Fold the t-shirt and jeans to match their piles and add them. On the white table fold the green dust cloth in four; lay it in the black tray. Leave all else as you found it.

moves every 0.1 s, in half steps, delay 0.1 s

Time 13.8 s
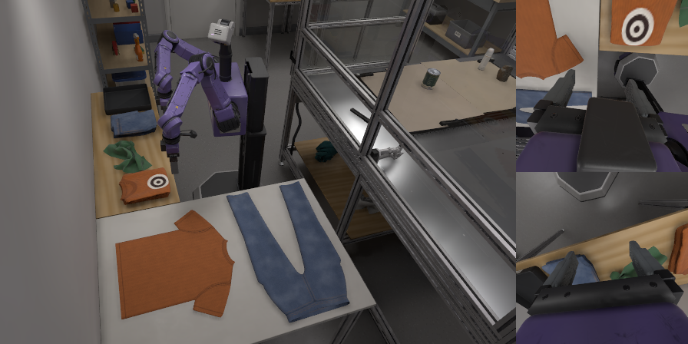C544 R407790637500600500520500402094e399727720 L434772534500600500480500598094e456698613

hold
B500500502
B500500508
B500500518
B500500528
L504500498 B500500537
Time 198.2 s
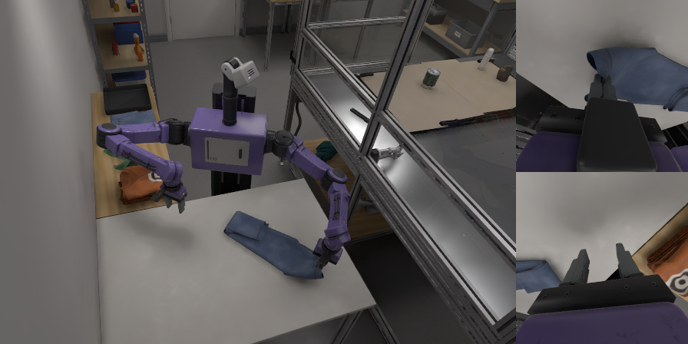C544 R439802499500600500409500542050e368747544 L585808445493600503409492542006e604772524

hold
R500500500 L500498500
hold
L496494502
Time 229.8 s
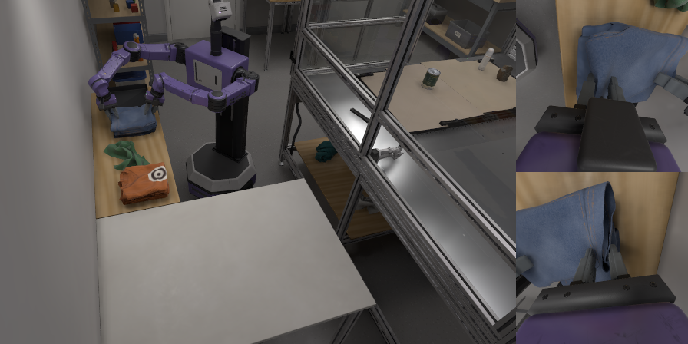C544 R331810655515599505407516468035e344753733 L373810670460591486414458471035e470762639

R488498496499500504509 L510494503500500500509
R488496496498500503500 L510494503
R488496496498500503509 L511494505500500500509
R488498496498500503500 L511496505
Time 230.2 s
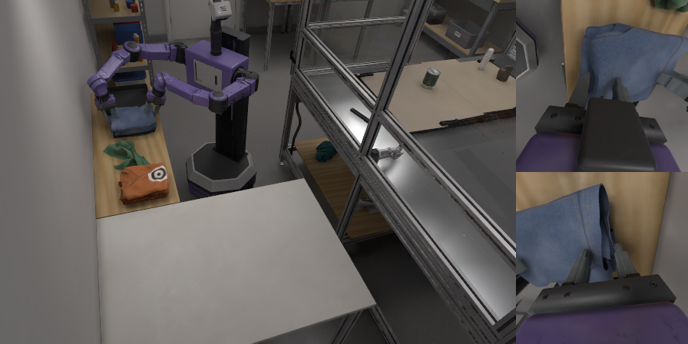C544 R329810654513599504406514468053e344752733 L375809670460591486414458471053e471761639

R488498496499500504509 L512494504500500500509
R488498496499500504500 L512494504
R488498496499500504500 L510494503
L508496503
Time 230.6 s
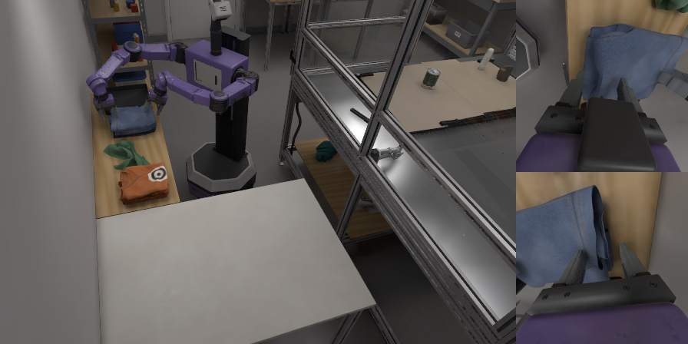C544 R327809653511599504406511468062e345752732 L377808671460590486414457471062e473760638

hold
hold
hold
R500488500 L504468501e506464502
R500474500 L508438503500502500497e509446504
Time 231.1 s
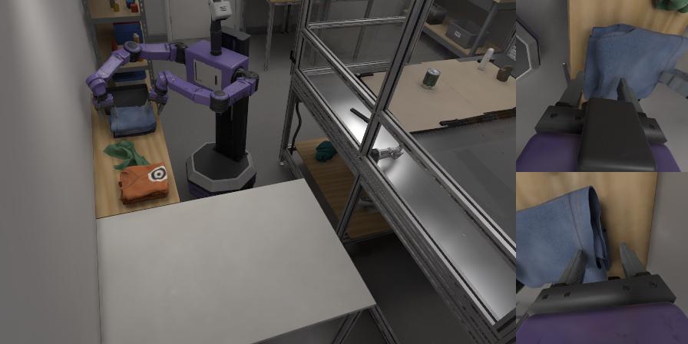C544 R326809653510599504406510468062e345752732 L378808671460591486414458471062e473759638

R500464500 L508430503500512497500e506452505
R502462501 L508450503499524492496e503480502
R500466500 L503470500497534488500
R500470500 L500482497497538488500
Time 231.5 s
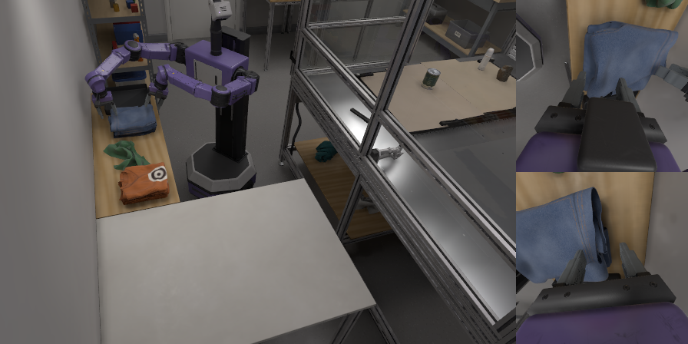C544 R326804653510599503406510467062e345750732 L379799672460591488412459476058e474753638

R500474500 L497484498497540488500
R502474501499502502496 L497484498497542488496e489508505
R500478503499506502500 L497484498497542488500e485510507
R501482506499508502497 L495486496497540488500e481510509
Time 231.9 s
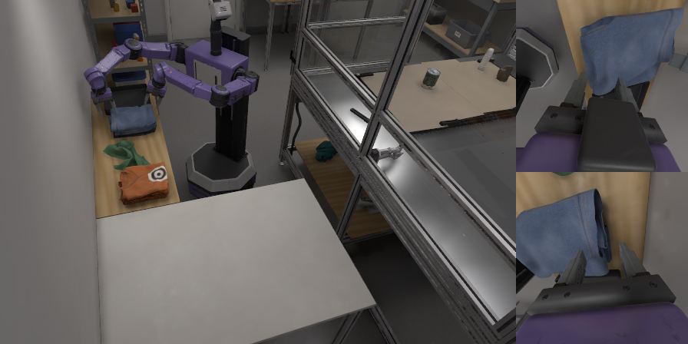C544 R326799653510599503406510468058e346748732 L379796671465594495406465498054e473753639

R500482510500510503500 L494490495497540488500e480510510
R501482516500510503497 L494490495495540486495e478506514
R505482521500510503500 L492492494495540486500
R505484524499510502497 L489490495497540488500
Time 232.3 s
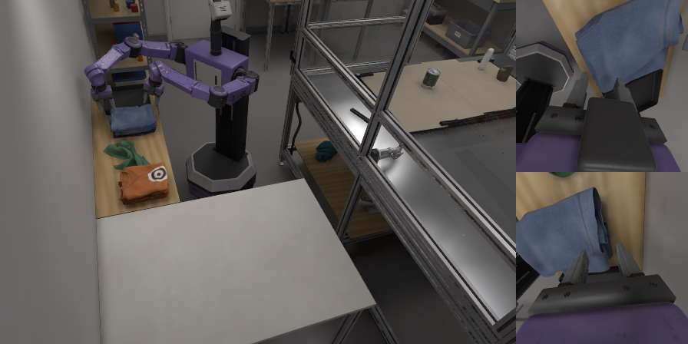C544 R326796655508600503404508473052e345745735 L377793670473596501407474524049e469755641

R506486529499508502500 L487492493497540488500
R505486531499508502497 L486494492497540488496
R507488535500508503500 L484496491497540488500e463502527
R506488536500510503497 L481496489497540488500e463506530
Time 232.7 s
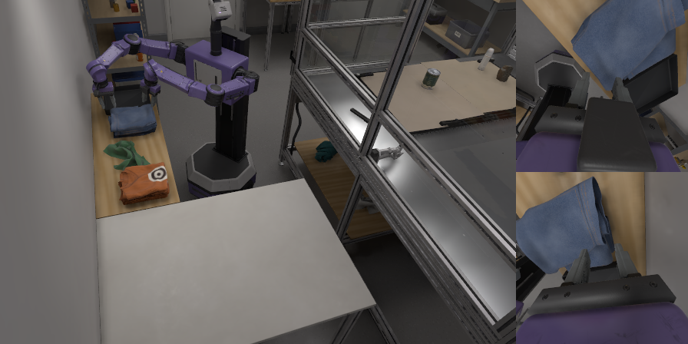C544 R327794659507600502403507478046e343744740 L376792669480598504412480543045e466755644

R508490540500510503500 L478496489497540488500e456506537
R507492542500510500497 L475496487495540486496e456502544
R507494545500510500500 L472498484495540486500e450500552
R507496545500510500500 L472498484497538488500
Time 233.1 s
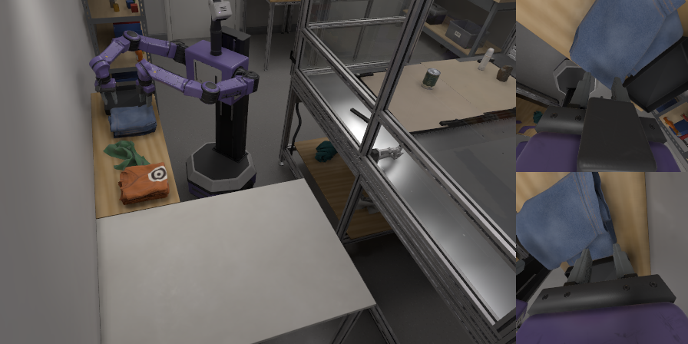C544 R328792667506600501401506484040e340743750 L372792667490599506425489566041e457756652

R507498532 L480500490497528493500
L489500495498514496500
hold
hold
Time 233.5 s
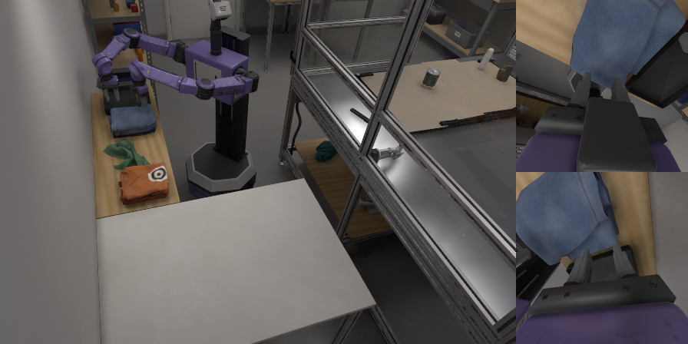C544 R329792672505600500401505488040e339744754 L368791666495600506436493576041e452756657

hold
L509514509498508499500
L515528516497516498500
L524542522495524496500
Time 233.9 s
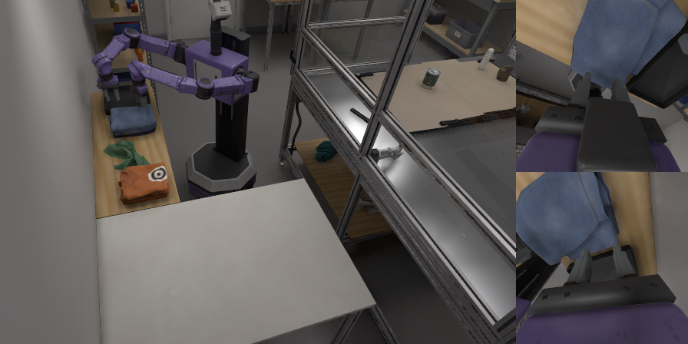C544 R329792672506600501401506488040e339743754 L368792665496600505436493577041e452756657

L525544523492526497500
L525544523494526495500e506530485
L524544522494524495500
L519544518495516496500
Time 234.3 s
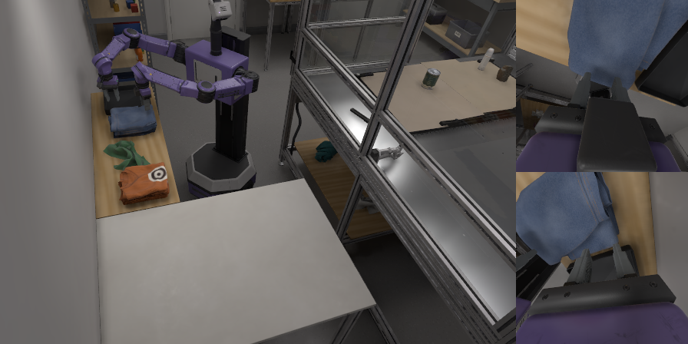C544 R329792672506600501401506488040e339743754 L373800670499600501450498586041e455761653

L515546513
L513542509
L511538505
L509532504e506524492
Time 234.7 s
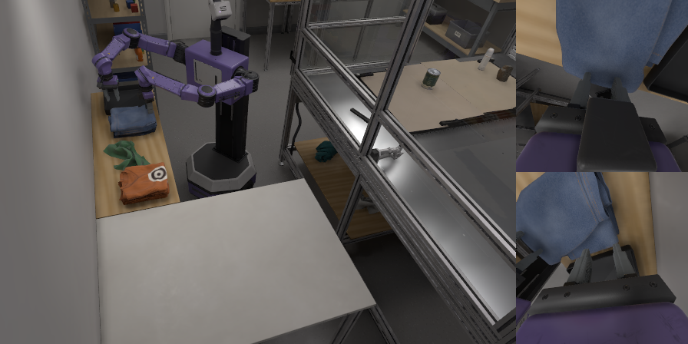C544 R329792672506600501401506488040e339743754 L375807672500600500454500589041e456764651

L508524503
L505514504
L504502501
L503478500
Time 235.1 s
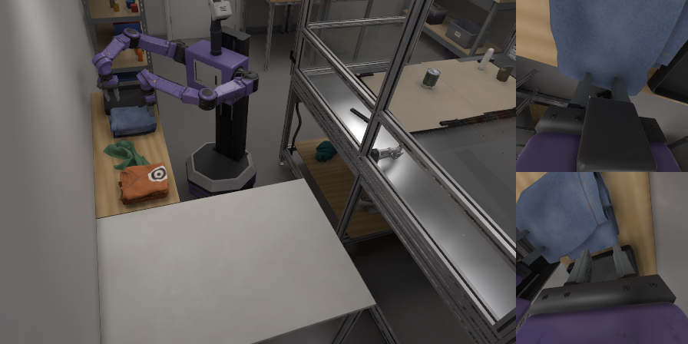C544 R329792672506600501401506488040e339743754 L376811673500600500454500589041e457767650

L501454498
L497438493502494501500
L493436490503488502500e495466506
L483440483506480502500
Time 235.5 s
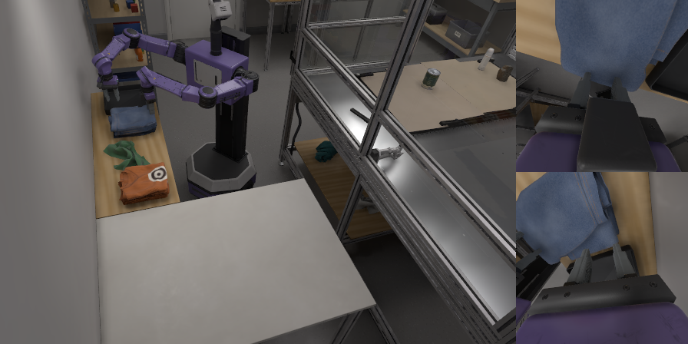C544 R329792672506600501401506488040e339743754 L376804672500600500453500588041e457761651

L475444477508476503500
L462448470508472506500
L456452466508472506500
L464468474
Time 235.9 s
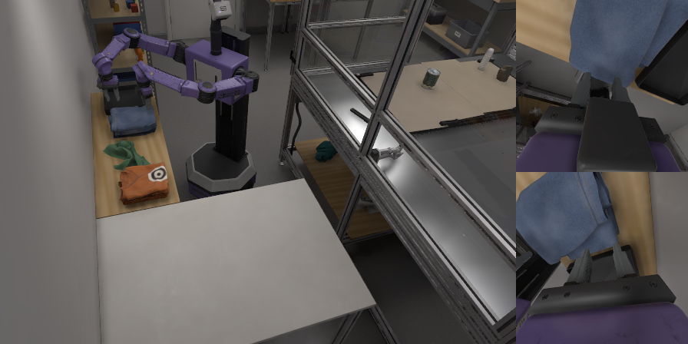C544 R329792672506600501401506488040e339743754 L372795668497600504441495580041e454756655

L482484484502490501500
hold
hold
hold
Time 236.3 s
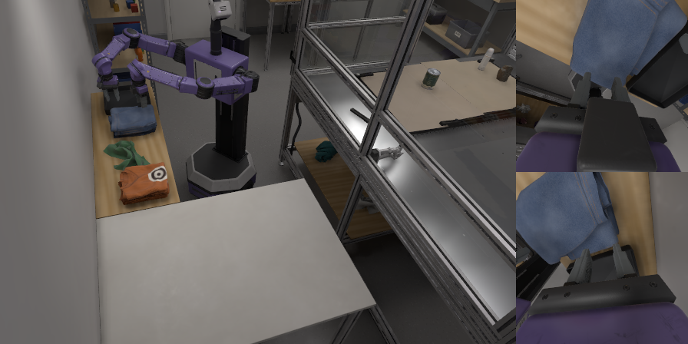C544 R329792672506600501401506488040e339743754 L368792665496600506436493576041e452755657

B501500503
B503500512
L500500500 B506500526
B510500541
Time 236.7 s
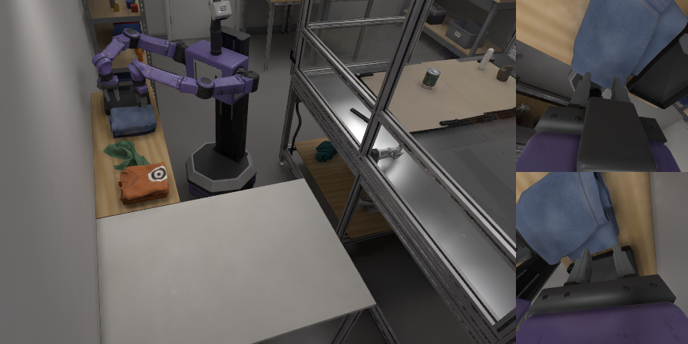C544 R330792669506600500401506486040e338743749 L369791663496600505434494575041e455755656

R502500494 L504500495 B513501553
R504500495 B516501563
R504500495 B517501571
B519501576
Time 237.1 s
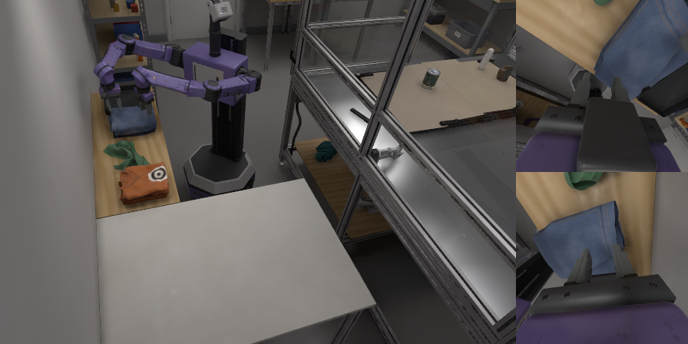C544 R339792647506600501404506473040e337743730 L379792647495600504425493566041e464755651

L501500498 B520501580
B520502581
B520502580
R502500501499500502500 B518501574
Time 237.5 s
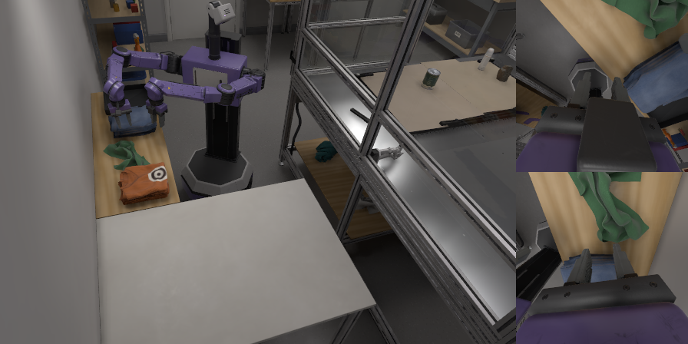C544 R362792614505600503412506452040e341743694 L400792622494600503412493548041e482755645

B517501566
B514501558
B512501548
R499498502 B508501534
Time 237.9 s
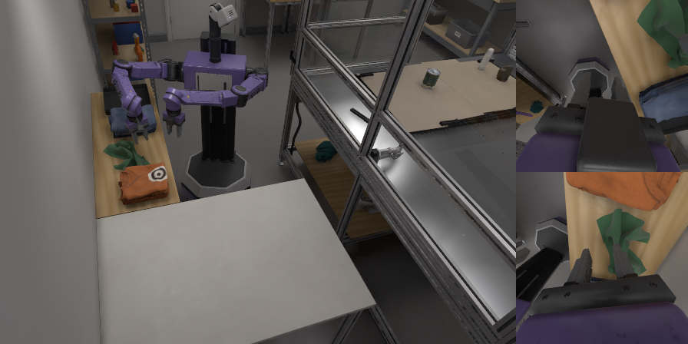C544 R389792588504600503424505435040e353743660 L425792604494600502404493528041e501755644

L498498503 B505500520
R495498504 B504500504
L494498505 B509500487
B519500468
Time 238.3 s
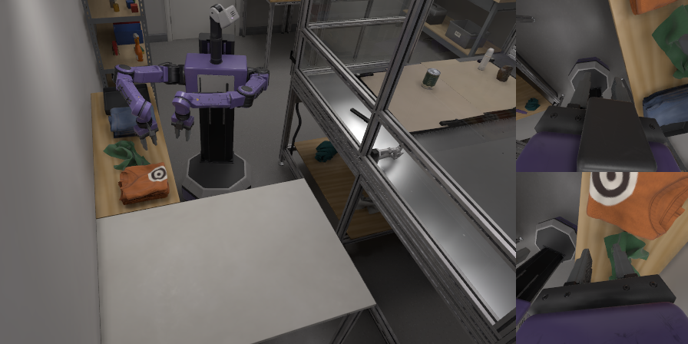C544 R396792582503600503428505431040e355743655 L432791601493600502403493523041e504755644

R497502498 B530499451
R495504496 L497504493 B538498437
R494504498 L495504496 B543497430
B543497429
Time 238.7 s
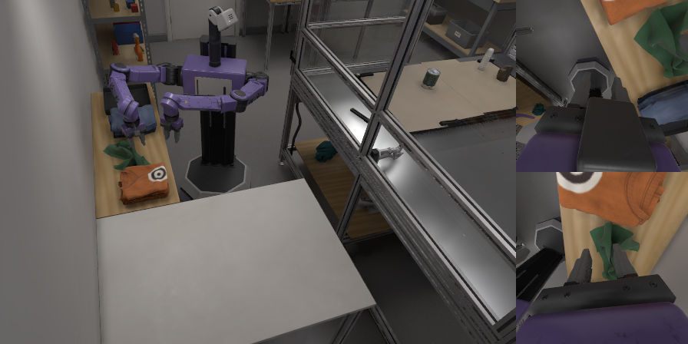C544 R376792581504600503418505442040e344743659 L413792594494600503407493537041e489755623

B540498435
L502498501 B533498446
B524499461
B513500479
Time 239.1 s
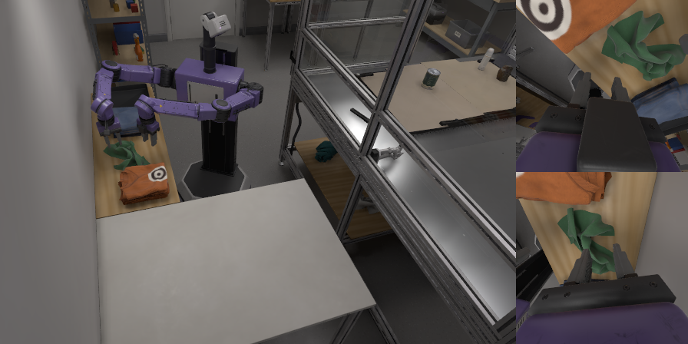C544 R351792583505600502410505457040e334743665 L390792589495600504415493552041e472755607

R503496502 L503496502
R507496500 L506496502e504508498
hold
hold
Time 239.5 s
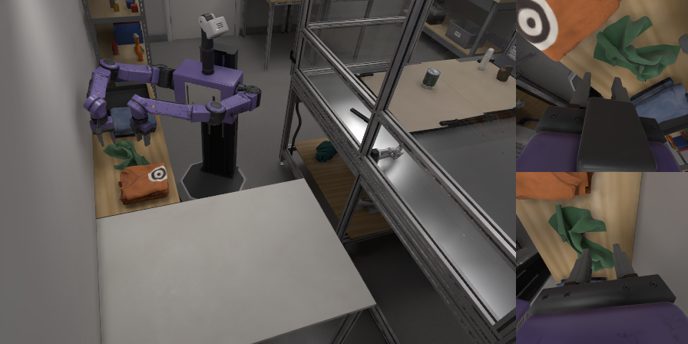C544 R349791583505600502409505459040e334743665 L388791589494600504416493554041e471755605

hold
hold
hold
R504532505500500500497 L505532504500502500497
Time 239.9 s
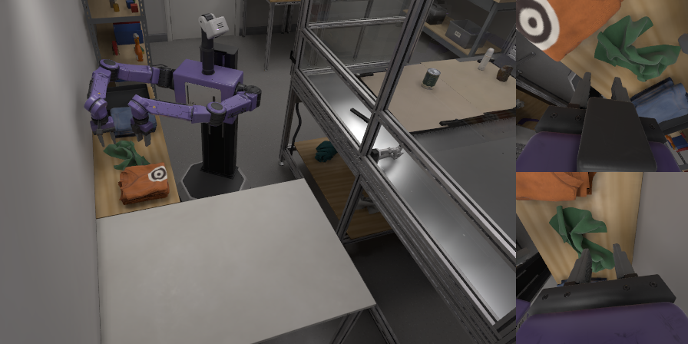C544 R349792583505600502409505459040e334743665 L388792588494600504416493554041e471756605

R503566507500502500500 L506566505500506500500
R503596510501502498497 L508596506500508500496e524556478
R501600508501502498497 L506602505500508500497e516562482
R503600507501502498500e492526501 L506602505500508500500e513562489
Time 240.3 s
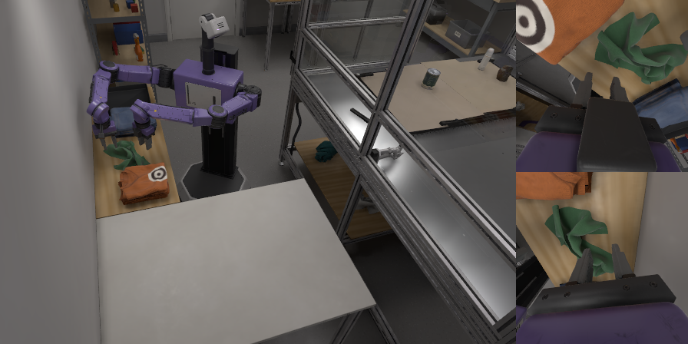C544 R349800584505600502409505460036e332747665 L389800589495600504418493556036e473760603

R501600506e490542500 L505600504498508499500e509558494
R500600503 L503600502e504556498
R500598503 L500598500e506552502
R499576502 L500578500e503542502
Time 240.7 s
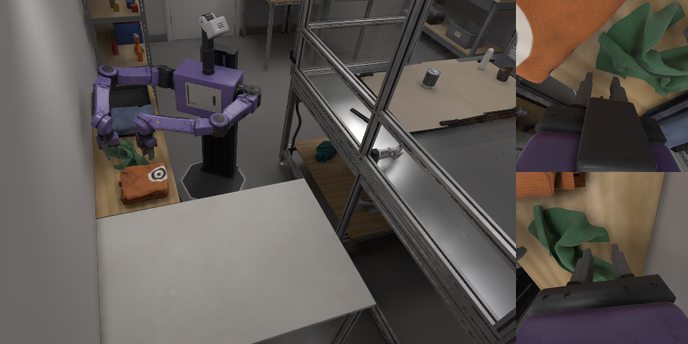C544 R349817585505600503408506461034e331754665 L390817590495600503420494560035e475770601

R500550500 L500552500
R500526500 L502528501
R502514501 L502514501
L500506500
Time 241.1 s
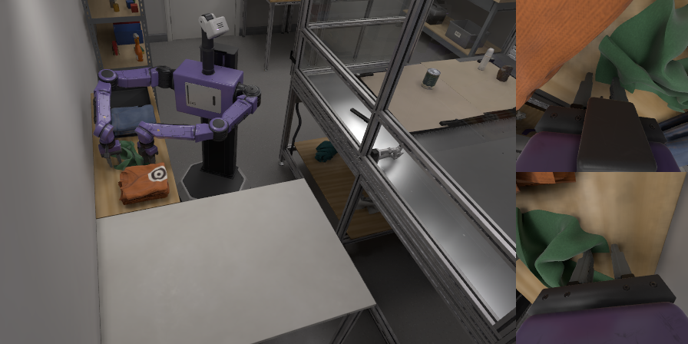C544 R349828585505600503408506461034e330758664 L390828590495600503420494560035e475776602

R500502500
hold
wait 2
R503500500500500500494 L499500502500500500494
R504500501500500500489 L498500503500500500488
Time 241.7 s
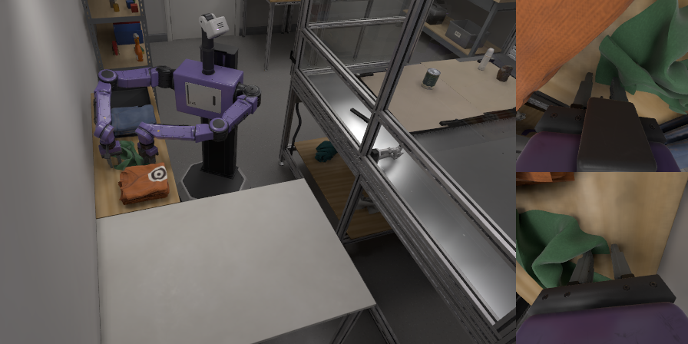C544 R349829585505600502408506461034e330758664 L390829590495600503420494560035e475776602

R506500502 L495500504
R505500504500500500494 L495500504500500500494
R505500504 L495500504
R506500502500500500494 L495500504500500500494
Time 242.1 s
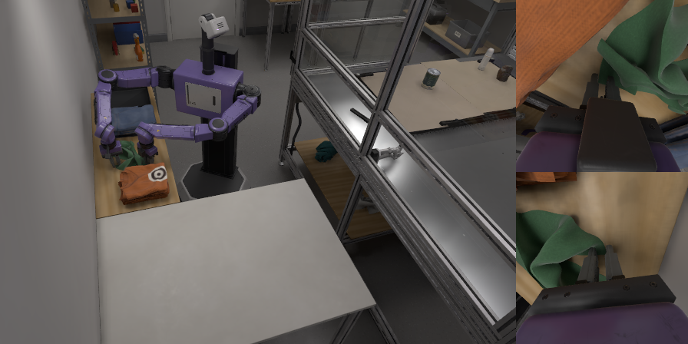C544 R350829585505600503408506461017e330758664 L389829590495600503420494560017e474776602

R506500502
R506500502500500500496 L496500502500500500497
R506500502 L498500503
R506502502 L495502504500500500495
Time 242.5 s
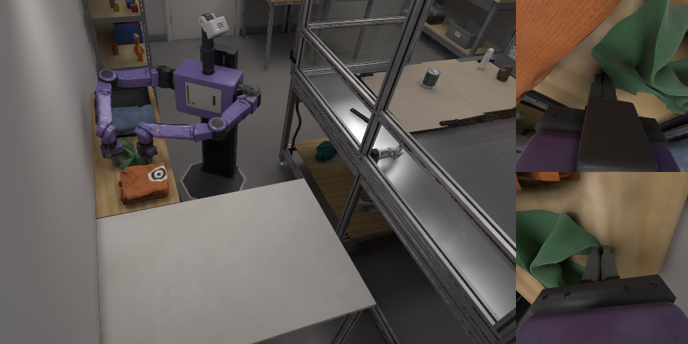C544 R351829585505600502408506461006e330758665 L388829590495600503420494560006e473776603

R506502502 L495502504
R505502504 L495502504
R503502502
R502502501
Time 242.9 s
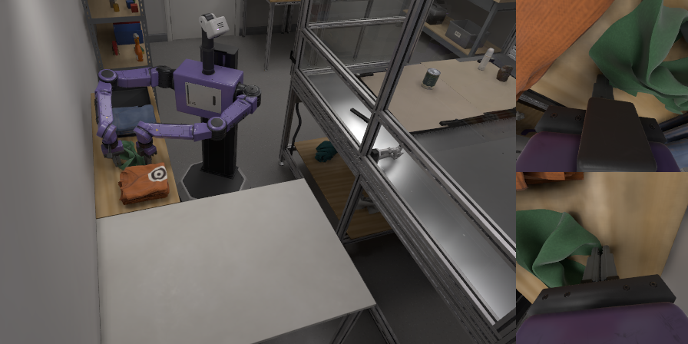C544 R352829586505600502408506461006e330758665 L387829591495600503420494560000e473776603

R500502500500500500495
hold
hold
hold
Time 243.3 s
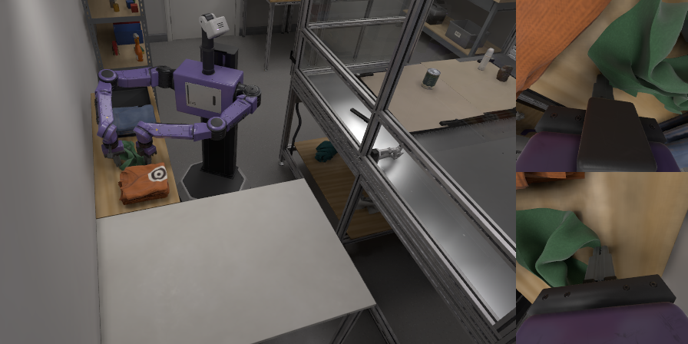C544 R352829586505600502408506461001e330758665 L387829591495600503420494560000e472776603

hold
R500490500 L500490500
R500478500 L500478500
R500464500 L500464500
R502456501 L502456501
R502456501 L502456501e498484499
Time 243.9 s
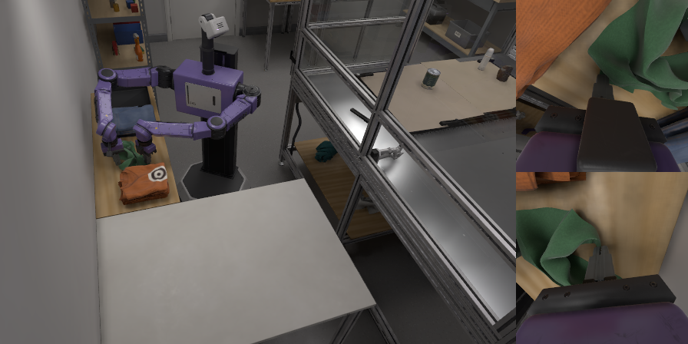C544 R352824586505600502408506461001e330756666 L387824591495600503420494560000e473773603

R501460498 L500460500
R500476500 L499476502
L500488500
hold
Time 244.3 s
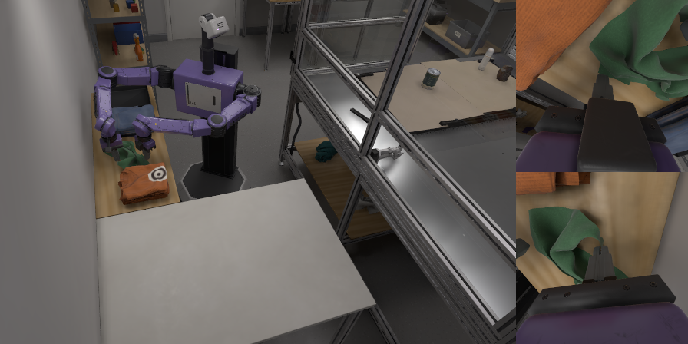C544 R352819586505600502408506461001e330754666 L387819591495600503420494560000e472771603

L500498500
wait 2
L496512502497504498516
L492522504495506494528
L492530504495506494500
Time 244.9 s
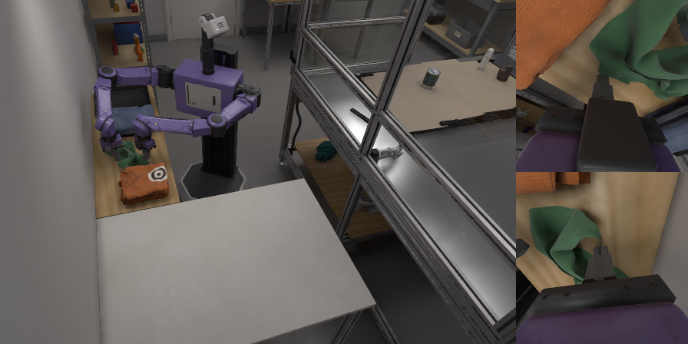C544 R352819586505600502408506461001e330754666 L387820592496600503421495561015e471771604

R500498500 L496532502
L500532500
L501532498
L501528498
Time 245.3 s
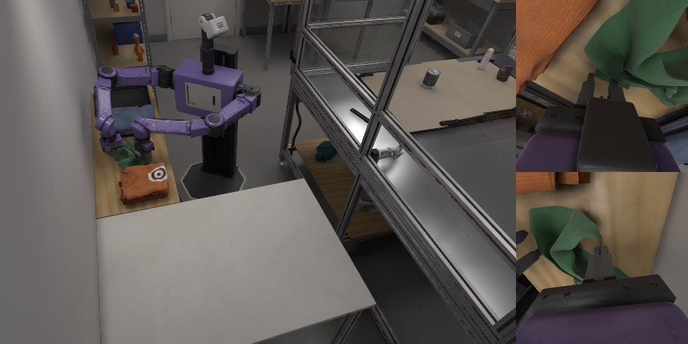C544 R352819586505600502408506461001e330754666 L386825592499600501422498562028e470773605

L500522500
L500516500
L502510501
Le500510500
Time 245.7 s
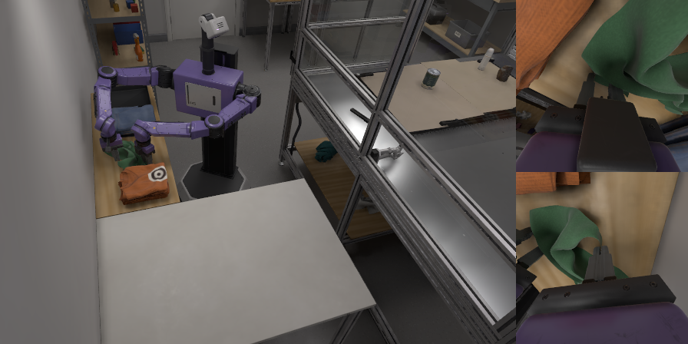C544 R352819586505600502408506461001e330754666 L386829592499600501422498562028e470774605

hold
L500504500
hold
hold
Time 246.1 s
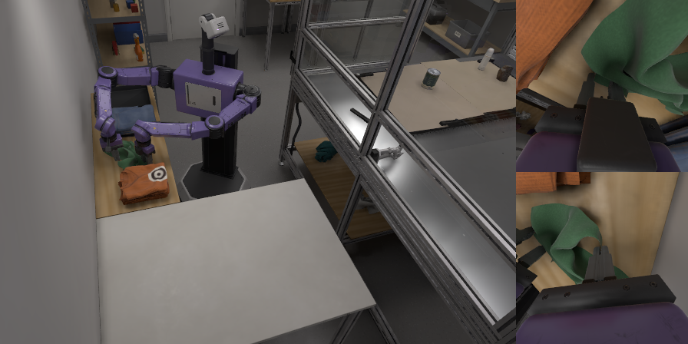C544 R352819586505600502408506461001e330754666 L386829592498600501422498562028e470775605

L500504500501502498494
hold
L499504502
L499504502500500500500
hold
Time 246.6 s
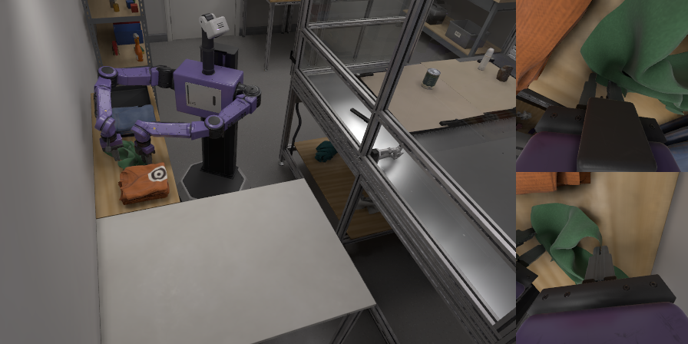C544 R352819586505600502408506461001e330754666 L386829592499600501422498563022e469775606

hold
hold
L500504500500500500496
hold
L500504500500500500494
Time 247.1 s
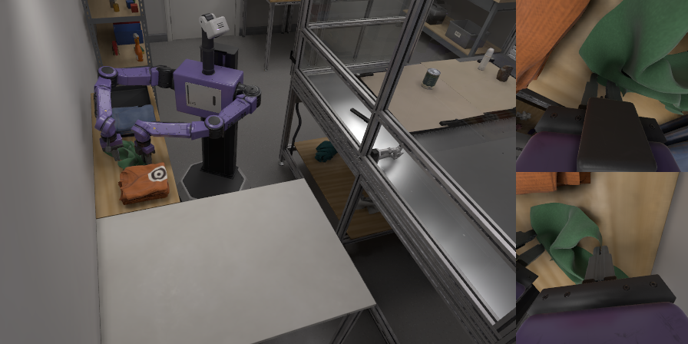C544 R352819586505600502408506461001e330754666 L386829592498600501422498563019e470775605

hold
L499504502501500498496
hold
hold
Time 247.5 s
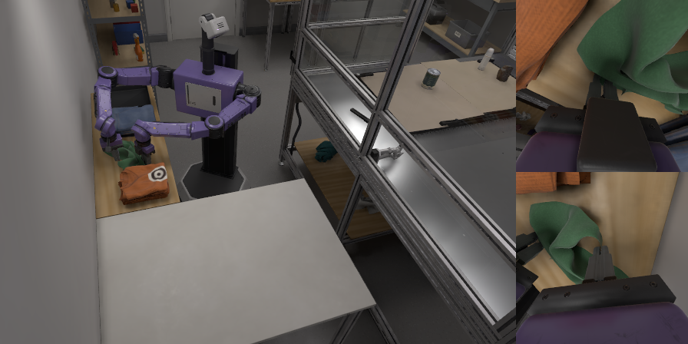C544 R352819586505600502408506461001e330754666 L386829592498600501422498563009e469775606

hold
L499504502500500500497
hold
L500504500500500500495
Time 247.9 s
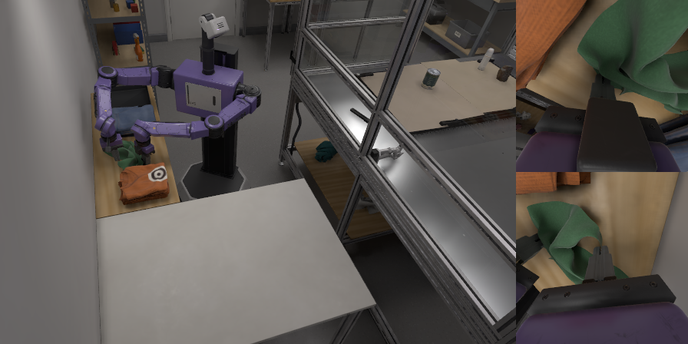C544 R352819586505600502408506461001e330754666 L385829592498600501422498563002e469775606

L499504502
hold
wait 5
R500490500500496500500 L499496502
R499476502499490502500 L499488502
